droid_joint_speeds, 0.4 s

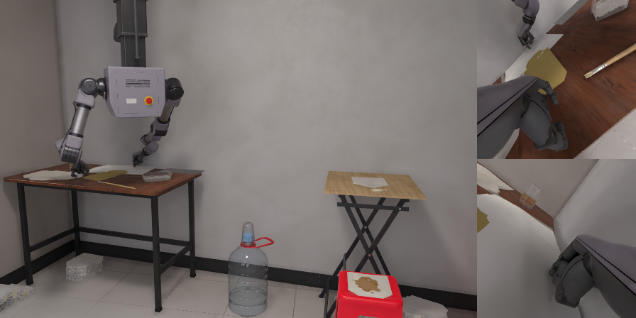R joints 41 -4 36 43 -34 -59, 697 -122 764, 26 17 -95, 80 51 31, 0, tips 21 44 80, 21 49 125, 5 44 74, -11 40 66, -27 38 60. L joints -14 19 116 40 -78 -44, 352 279 783, -6 8 -100, -61 78 10, 20, tips 16 -22 108, 23 -71 110, 5 -44 74, -11 -40 66, -27 -37 59. Torso joints 482. Base. Camera -2119 426 1279, 89 -43 -17, -44 -90 0

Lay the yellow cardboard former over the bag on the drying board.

[-0.01, 0.00, 0.01, 0.00, 0.00, 0.00, 1.00, 0.000, 0.000, 0.000, 0.000, -0.009, -0.004, 0.000, 0.000, 0.000, 0.000, 0.000, 0.000, 0.000, 0.000, 0.000, 0.00, 0.00, -0.01, 0.00, 0.00, 0.00, 0.79, 0.000, 0.000, 0.000, 0.000, 0.000, 0.000, 0.000, 0.000, 0.000, 0.000, 0.000, 0.000, 0.000, 0.000, 0.000, 0.000, 0.000, 0.000, 0.000]
